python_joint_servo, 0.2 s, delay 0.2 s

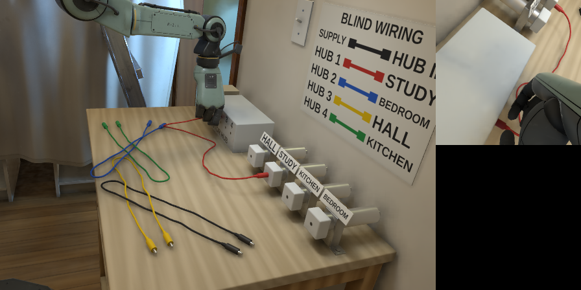R joints -11 34 51 -6 -86 106, 685 130 896, 4 52 -86, -5 -85 -52, 9, tips 21 36 128, 23 77 130, 8 52 84, -14 49 73. Torso joints 827. Base. Camera 313 -866 1315, 35 83 -44, 94 -34 11
arm.servo_j([-0.200, 0.586, 0.896, -0.100, -1.500, 1.849])
arm.gripper.move(0.009)
arm.move_thumb(0.021, 0.036, 0.128)
arm.move_index(0.023, 0.077, 0.130)
arm.move_middle(0.008, 0.052, 0.084)
arm.move_ring(-0.014, 0.049, 0.073)
torso.move(0.827)
base.move(0.000, 0.000, 0.000)

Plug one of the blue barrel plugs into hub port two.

arm.servo_j([-0.252, 0.377, 1.286, -0.168, -1.633, 1.739])
arm.move_thumb(0.022, 0.036, 0.128)
arm.move_middle(0.008, 0.052, 0.089)
arm.move_ring(-0.014, 0.048, 0.079)
